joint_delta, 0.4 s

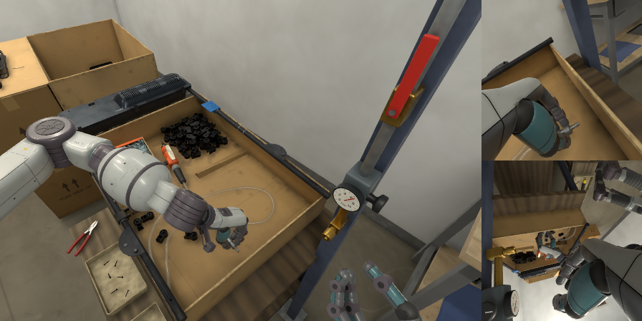R joints 122 76 -76 96 -22 69 -27, 732 -317 411, 51 84 20, -51 47 -72, 18, tips 21 39 153, 29 77 155, 6 77 154. L joints 120 37 -93 113 53 -72 78, 732 -3 90, -6 -8 -100, -99 12 5, 11, tips 21 -39 154, 30 -71 155, 6 -72 154. Torso joints 311. Camera 481 -291 853, 49 49 -72, 71 -70 0

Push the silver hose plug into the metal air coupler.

R498500499500500500498501t500500500i500500500m500499500 L511478564474618444616489t503484496i499512496m500503499 T502
